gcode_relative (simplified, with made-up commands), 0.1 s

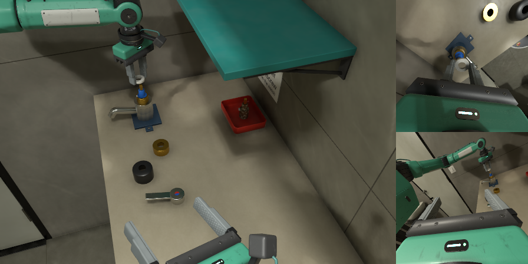R 428 -65 331, -5 100 -7, 94 2 -33, 110. L 620 481 173, -1 0 -100, -94 -33 1, 34. Base. Camera 330 -306 773, 37 59 -72, 84 -55 -1

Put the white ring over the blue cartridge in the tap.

T2 G91 G1 X1.5 Y1.8 Z-3.1 A-0.1 B-0.1 C0.1 S0.2
